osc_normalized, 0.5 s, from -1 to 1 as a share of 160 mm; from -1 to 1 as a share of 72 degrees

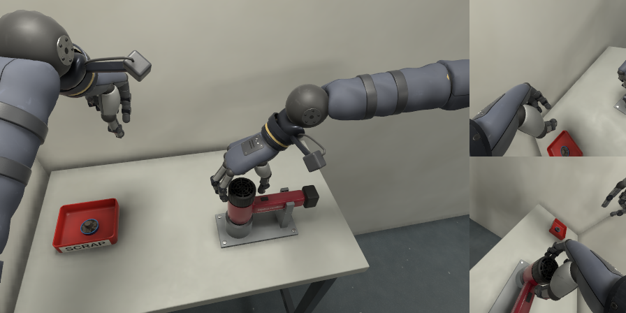R 538 -66 154, -1 0 -100, 40 92 -1, 63, tips 15 8 125, 24 86 125, 7 86 125, -10 41 66, -21 39 59. L 692 99 299, 0 0 -100, -80 60 0, 12, tips 15 -27 124, 15 -66 125, 7 -44 75, -10 -40 66, -21 -39 59. Base. Camera 248 171 658, 55 -40 -73, -56 -83 4

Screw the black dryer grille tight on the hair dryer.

[0.009, 0.000, -0.004, 0.005, -0.001, 0.710, -0.33, 0.000, 0.000, 0.000, 0.000, 0.000, 0.000, 0.000, 0.000, 0.000, 0.000, 0.000, 0.000, 0.000, 0.000, 0.000, 0.000, 0.000, 0.000, 0.000, 0.000, 0.000, 0.74, 0.000, 0.000, 0.000, 0.000, 0.000, 0.000, 0.000, 0.000, 0.000, 0.000, 0.000, 0.000, 0.000, 0.000, 0.000, 0.000, 0.000, 0.000]
